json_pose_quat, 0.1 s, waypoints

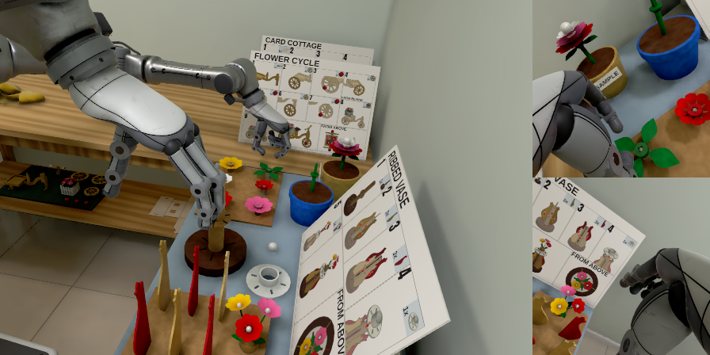R 627 17 329, 0 0 -100, 100 0 0, 104, tips 9 -10 133, 25 112 135, 7 113 135, -11 113 131. L 638 621 72, 1 -8 -100, -100 4 -2, 13, tips 16 -29 122, 18 -71 124, 6 -47 80, -10 -43 71. Camera 809 -321 594, -15 84 -53, 97 24 9
{"right": {"position": [0.627, 0.017, 0.329], "rotation": [0.000, 0.707, 0.707, -0.001], "gripper": 0.104, "thumb": [0.009, -0.010, 0.133], "index": [0.025, 0.112, 0.135], "middle": [0.007, 0.113, 0.135], "ring": [-0.011, 0.113, 0.131]}, "left": {"position": [0.638, 0.621, 0.072], "rotation": [0.025, 0.693, -0.719, 0.035], "gripper": 0.013, "thumb": [0.016, -0.029, 0.122], "index": [0.018, -0.071, 0.124], "middle": [0.006, -0.047, 0.080], "ring": [-0.010, -0.043, 0.071]}}

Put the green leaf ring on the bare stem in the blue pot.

{"right": {"rotation": [0.000, 0.707, 0.707, 0.000]}, "left": {"position": [0.641, 0.621, 0.057], "rotation": [0.020, 0.694, -0.719, 0.035], "middle": [0.006, -0.048, 0.080]}}
